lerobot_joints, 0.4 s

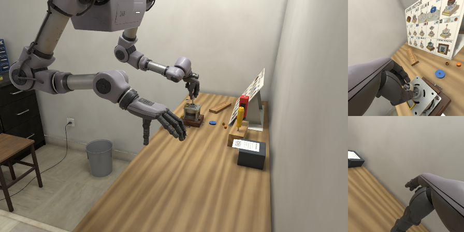R joints -40 8 138 0 -40 0, 323 -291 287, 35 -8 -93, 93 13 34, 96, tips 15 -12 123, 26 105 124, 5 106 125, -16 106 122, -40 102 103. L joints -33 15 113 -25 -76 89, 240 434 162, 1 0 -100, -26 -97 -1, 20, tips 15 -29 124, 22 -64 125, 5 -64 125, -12 -42 59, -27 -39 53. Torso joints 698. Base. Camera 544 -918 658, -27 87 -41, 95 31 3
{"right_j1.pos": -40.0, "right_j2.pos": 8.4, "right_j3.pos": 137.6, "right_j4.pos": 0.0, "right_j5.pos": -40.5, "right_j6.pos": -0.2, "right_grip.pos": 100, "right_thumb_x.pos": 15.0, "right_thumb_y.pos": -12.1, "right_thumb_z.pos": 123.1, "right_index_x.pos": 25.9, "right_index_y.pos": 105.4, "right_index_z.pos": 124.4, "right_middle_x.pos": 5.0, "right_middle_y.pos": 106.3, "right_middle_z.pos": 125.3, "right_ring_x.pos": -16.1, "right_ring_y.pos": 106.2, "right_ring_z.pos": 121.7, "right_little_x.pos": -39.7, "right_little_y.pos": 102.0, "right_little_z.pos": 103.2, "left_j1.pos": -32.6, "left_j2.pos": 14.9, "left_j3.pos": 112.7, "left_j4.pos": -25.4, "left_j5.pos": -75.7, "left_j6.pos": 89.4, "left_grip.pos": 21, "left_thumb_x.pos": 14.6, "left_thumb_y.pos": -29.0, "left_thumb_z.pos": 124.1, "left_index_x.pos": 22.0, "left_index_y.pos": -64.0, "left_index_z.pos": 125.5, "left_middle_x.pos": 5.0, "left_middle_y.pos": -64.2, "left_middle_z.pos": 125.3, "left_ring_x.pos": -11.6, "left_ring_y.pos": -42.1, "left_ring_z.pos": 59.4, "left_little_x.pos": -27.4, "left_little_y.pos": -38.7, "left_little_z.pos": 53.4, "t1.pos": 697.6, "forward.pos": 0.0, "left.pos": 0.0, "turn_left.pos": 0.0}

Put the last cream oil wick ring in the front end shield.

{"right_j1.pos": -40.0, "right_j2.pos": 8.4, "right_j3.pos": 137.6, "right_j4.pos": 0.0, "right_j5.pos": -40.5, "right_j6.pos": -0.2, "right_grip.pos": 100, "right_thumb_x.pos": 15.0, "right_thumb_y.pos": -12.0, "right_thumb_z.pos": 123.1, "right_index_x.pos": 25.9, "right_index_y.pos": 105.4, "right_index_z.pos": 124.4, "right_middle_x.pos": 5.0, "right_middle_y.pos": 106.3, "right_middle_z.pos": 125.3, "right_ring_x.pos": -16.1, "right_ring_y.pos": 106.2, "right_ring_z.pos": 121.8, "right_little_x.pos": -39.7, "right_little_y.pos": 102.0, "right_little_z.pos": 103.2, "left_j1.pos": -31.2, "left_j2.pos": 13.2, "left_j3.pos": 106.2, "left_j4.pos": -27.4, "left_j5.pos": -70.5, "left_j6.pos": 91.1, "left_grip.pos": 5, "left_thumb_x.pos": 14.8, "left_thumb_y.pos": -34.1, "left_thumb_z.pos": 123.0, "left_index_x.pos": 22.1, "left_index_y.pos": -61.3, "left_index_z.pos": 124.6, "left_middle_x.pos": 5.0, "left_middle_y.pos": -61.1, "left_middle_z.pos": 123.7, "left_ring_x.pos": -11.7, "left_ring_y.pos": -42.1, "left_ring_z.pos": 59.5, "left_little_x.pos": -27.6, "left_little_y.pos": -38.6, "left_little_z.pos": 53.4, "t1.pos": 697.6, "forward.pos": 0.0, "left.pos": 0.2, "turn_left.pos": 0.0}
